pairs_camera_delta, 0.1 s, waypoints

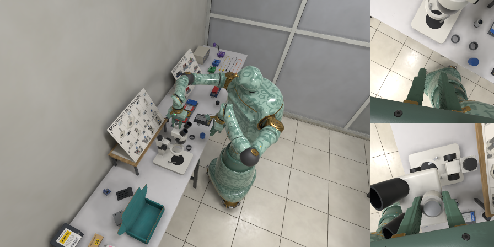R -53 14 1440, -7 75 66, -92 -31 26, 34. L 165 55 1411, -30 61 73, 13 -74 66, 22. Base. Camera 1443, 1 -67 -75

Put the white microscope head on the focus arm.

R: position x=+0 y=-3 z=-2 rotation rx=-0.2 ry=+0.4 rz=+0.2 grip=-34 | L: position x=+0 y=-1 z=+0 rotation rx=-0.1 ry=+0.0 rz=+0.0 | base forward=+0 left=+0 turn_left=+0.8
